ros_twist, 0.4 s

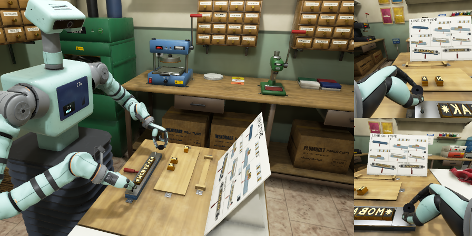R 374 -138 53, 24 63 -74, 94 -35 0, 13, tips 13 21 104, 12 55 105, 5 37 55. L 398 139 66, 26 -62 -74, -93 -38 -1, 13, tips 13 -21 105, 13 -55 105, 5 -38 53. Base. Camera 705 -784 631, -23 89 -40, 97 25 1

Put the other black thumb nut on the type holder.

right_twist: {linear: {x: 0.000, y: 0.000, z: 0.000}, angular: {x: 0.00, y: 0.00, z: 0.00}}
right_gripper: {position: 0.000}
right_thumb: {thumb_x: 0.000, thumb_y: 0.000, thumb_z: 0.000}
right_index: {index_x: 0.000, index_y: 0.000, index_z: 0.000}
right_middle: {middle_x: 0.000, middle_y: 0.000, middle_z: 0.000}
left_twist: {linear: {x: -0.047, y: -0.020, z: -0.032}, angular: {x: 0.01, y: 0.01, z: -0.06}}
left_gripper: {position: 0.000}
left_thumb: {thumb_x: 0.000, thumb_y: 0.011, thumb_z: 0.005}
left_index: {index_x: -0.001, index_y: -0.012, index_z: 0.005}
left_middle: {middle_x: 0.000, middle_y: 0.000, middle_z: 0.000}
cmd_vel: {linear: {x: 0.000, y: 0.000}, angular: {z: 0.000}}
